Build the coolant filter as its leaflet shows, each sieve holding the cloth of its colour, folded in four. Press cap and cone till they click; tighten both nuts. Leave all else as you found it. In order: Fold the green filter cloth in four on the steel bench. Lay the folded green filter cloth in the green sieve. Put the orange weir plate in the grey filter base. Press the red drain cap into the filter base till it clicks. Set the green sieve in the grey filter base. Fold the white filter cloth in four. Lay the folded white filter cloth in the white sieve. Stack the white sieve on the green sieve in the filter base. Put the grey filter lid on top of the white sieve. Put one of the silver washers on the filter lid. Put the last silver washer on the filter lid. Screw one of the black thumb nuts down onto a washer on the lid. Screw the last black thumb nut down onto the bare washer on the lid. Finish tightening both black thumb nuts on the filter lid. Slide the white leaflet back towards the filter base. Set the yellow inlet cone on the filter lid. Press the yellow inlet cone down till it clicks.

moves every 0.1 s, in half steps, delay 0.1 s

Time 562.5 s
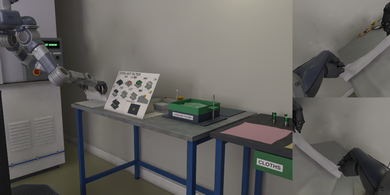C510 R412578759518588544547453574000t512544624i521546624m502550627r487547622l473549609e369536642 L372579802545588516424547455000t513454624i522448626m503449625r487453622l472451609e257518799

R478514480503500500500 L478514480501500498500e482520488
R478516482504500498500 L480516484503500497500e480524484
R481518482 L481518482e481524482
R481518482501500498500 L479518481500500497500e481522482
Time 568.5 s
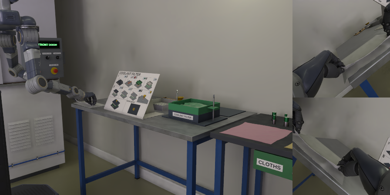C510 R395596743521585549546447572000t512544624i521546624m502550627r487547622l473549609e342546631 L355596787550585519427553457000t513454624i522448626m503449625r487453622l472451609e241534784

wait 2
Rt509537477i497481489m503487491r500502500l499502500 Lt507463477i497524488m502510494r500498500l500498501
Rt506518491i499498498m502499496r500509501l498508501 Lt504484491i499508496m501500497r500492500l499492501
Rt504493499i501515502m501513500r500516500l499515501 Lt502509499i499490500m500488499r499483500l499486501
Rt504483502i500517502m502515499r500517500l500516500 Lt501519501i499487499m500486500r500486500l500485500
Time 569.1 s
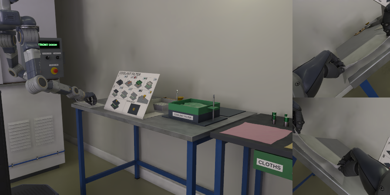C510 R395596743521585549546447572000t512545622i521550625m503555626r487555622l471556610e342546631 L355596787550585519427553457000t514454623i522445626m504445624r487446622l471444610e241534784

Rt504479502i499520500m501514498r501511499 Lt501522502i499485499m500485501r501492499
Ri499512500m501507499r500506500l501507499 Li500491500m500492501r501493500l501493499
Rt500495500i500504499 Lt500505500i500497500m500498500r500495500l501496500
Ri500499500m500499500
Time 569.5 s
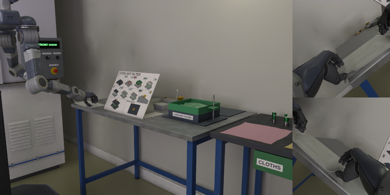C510 R395596743521585549546447572028t516525624i521569625m504568625r487566621l473568609e342546631 L355596787550585519427553457028t515475624i521432625m504432625r488435621l472433609e241534784

Rr500501500 Lt500498500
Rt500501500 Li500501500
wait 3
R497494495 L494494498
R493488489 L491488495
R493486487 L488486493
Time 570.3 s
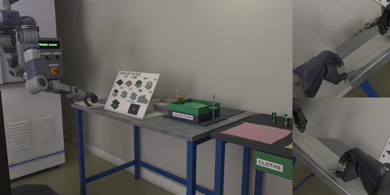C510 R395595743521585549546447572025t515526624i521567625m504567625r487567622l473569609e342546631 L355595786550585519427553457025t515473624i521433625m504433625r487433622l473431610e240534784

R493484489 L488486493
R493486489 L489486494
R493486489 L489486494
R494478482 L481480495
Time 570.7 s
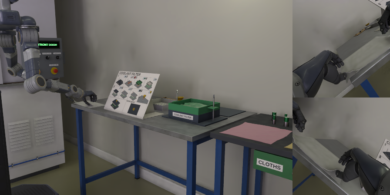C510 R393592741521585549546447572025t515526624i521567625m504567625r487567622l473569609e341545628 L352592785550585519427553457025t515473624i521433625m504433625r487433622l473431610e238533785

R490470477 L475470496e479480517
R490466477 L473466496e478476518
R492468475 L473466496e477476512
R492468475 L474468494e477478510
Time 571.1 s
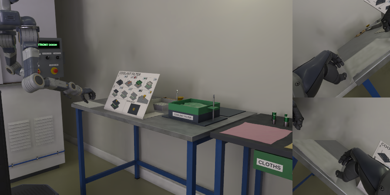C510 R392587737521585549546447572025t515526624i521567625m504567625r487567622l473569609e340542622 L348587784550585519427553457025t515473624i521433625m504433625r487433622l473431610e234529788

R492470478 L474472494e477480510
R493482487 L484482497
R497494495
hold
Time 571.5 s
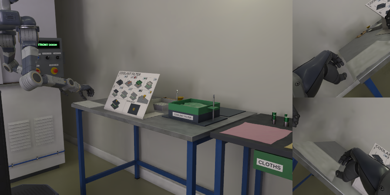C510 R390581732521585549546447572025t515526624i521567625m504567625r487567622l473569609e340539617 L343581784550585519427553457025t515473624i521433625m504433625r487433622l473431610e229525789

hold
hold
hold
R508462493504500498500 L496494502501502498500t500509500i500491500m500492500r500491500l500491500
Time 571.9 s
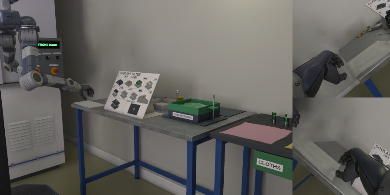C510 R391581732521585549546447572025t515526624i521567625m504567625r487567622l473569609e340539617 L343581784550585519427553457025t515473624i521433625m504433625r487433622l473431610e229525789

R520428488507500495500 L495488506503504497500t500511500i500490500m500490500r500489500l500489500
R524416486505502494500 L495486509503504497500i500491500r500491500
R523416488504502495500 L497486507501504498500
R522416489504502495500 L497486507501504498500
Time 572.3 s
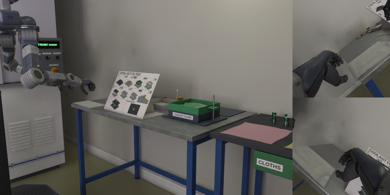C510 R394569731524583551545444570025t515526624i521567625m504567625r487567622l473569609e344534613 L342579785551584519427554459043t515482624i521424625m504424625r487423622l473421610e227524790

R522418489505500494500 L497486507503504500500
R521418486505500494500 L495488509503504500500
R521416486507502495500 L495488509501504498500
R521418486507502495500 L495486509503504497500
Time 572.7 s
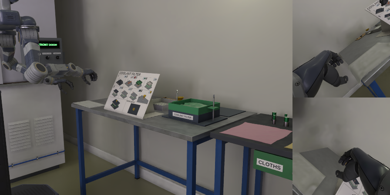C510 R400550728527580553543440568025t515526624i521567625m504567625r487567622l473569609e352526608 L342577787552583519426555462046t515484624i521423625m504423625r487422622l473420610e226521792

R521418486506502492500 L495488506503504497500
R521418486506502492500 L497488507501504498500
R520418485505504494500 L497488507501504498500
R520418485505504494500 L497488507501504498500
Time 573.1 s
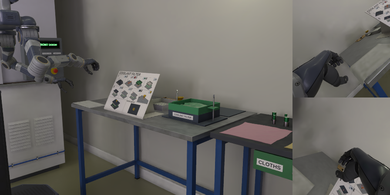C510 R405532726532576557541435564025t515526624i521567625m504567625r487567622l473569609e358517604 L342574789554582518425557465046t515484624i521423625m504423625r487422622l473420610e224519792

R520418485506502492500 L495488509501504498500
R521418486506502492500 L495486509503504497500
R518424487505502494500e520444488 L495488506
R509454492e513464493 Le501492506
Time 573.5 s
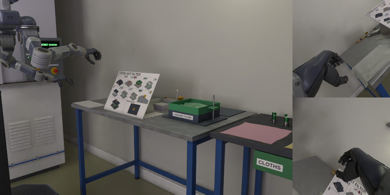C510 R410514723537572559539431561025t515526624i521567625m504567625r487567622l473569609e363506601 L341571791556581518425558468046t515484624i521423625m504423625r487422622l473420610e222517792

R501484498503500497500e504492498 L499498502
hold
R498500499
hold
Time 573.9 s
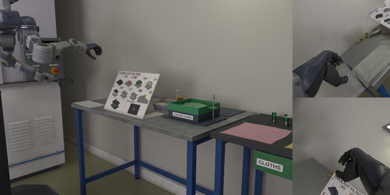C510 R411508722538571560538429560025t515526624i521567625m504567625r487567622l473569609e365502600 L341571792556581518425559468046t515484624i521423625m504423625r487422622l473420610e222516793

Le490512487
Le484526472
L498498499501504498500e483526471
L499492502501514498500e482514478
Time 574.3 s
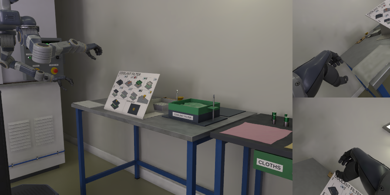C510 R411508722538571560538429560025t515526624i521567625m504567625r487567622l473569609e365502600 L341571792556581517425559469046t515484624i521423625m504423625r487422622l473420610e219520788

L501486506501524498500
L501484508501530498500
L498488509501530498500
L495488509503530500500
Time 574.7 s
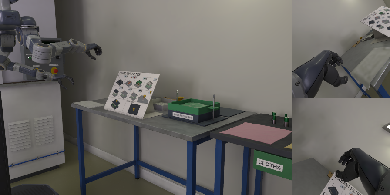C510 R412508722538571560538429560025t515526624i521567625m504567625r487567622l473569609e365502600 L342568793559580509422560482046t515484624i521423625m504423625r487422622l473420610e216523783

L497486507501530498500
L501486506501532498500
L502488507501532498500
L499488507501532498500
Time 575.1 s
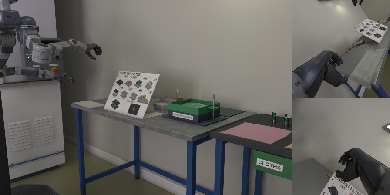C510 R411508722538571560538429560025t515526624i521567625m504567625r487567622l473569609e365502600 L342566794560580497420560501046t515484624i521423625m504423625r487422622l473420610e218535771

L499486507501530498500
L501484506501530498500
L501484506501528496500
L499484507497518485500
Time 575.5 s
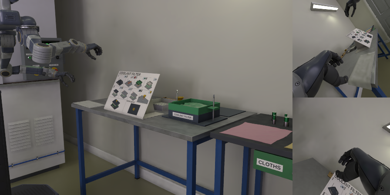C510 R411508722538571560538429560025t515526624i521567625m504567625r487567622l473569609e365502600 L342563795559579483423561520046t515484624i521423625m504423625r487422622l473420610e224533779

L499484504492508475500
L499484504488502470500
L499484504488502470500
L499486504488502470500
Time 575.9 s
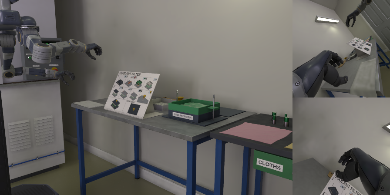C510 R411508722538571560538429560025t515526624i521567625m504567625r487567622l473569609e365502600 L343558797571565473439576522046t515484624i521423625m504423625r487422622l473420610e230538775

L501486506488502470500
L501486506490502471500
L501484506490502471500
L501484506488504470500
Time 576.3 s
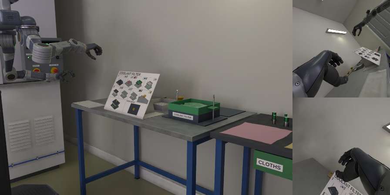C510 R411508722538571560538429560025t515526624i521567625m504567625r487567622l473569609e365502600 L343555798582548468455588517046t515484624i521423625m504423625r487422622l473420610e235541773

L502486504490504471500
L500492503494502482500
hold
L497498497
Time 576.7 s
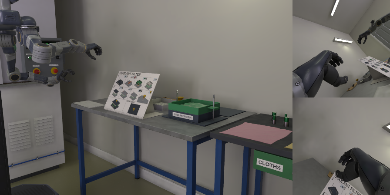C510 R412508722538571560538429560025t515526624i521567625m504567625r487567622l473569609e365502600 L344552799588529463473596511046t515484624i521423625m504423625r487422622l473420610e241542774

hold
hold
R498504499 L498504499
R498514499e503516503 L498514499e501518498
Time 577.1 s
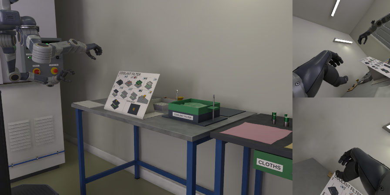C510 R411508722538571560538429560025t515526624i521567625m504567625r487567622l473569609e365502600 L344552799588529463473596511046t515484624i521423625m504423625r487422622l473420610e241542774

R498526499e503528503 L498526499e501532498
R497534500e503536503 L498536499e500540500
R497542500e500544503 L498542499e502540501
R497552497e497552503 L498552499e504542501
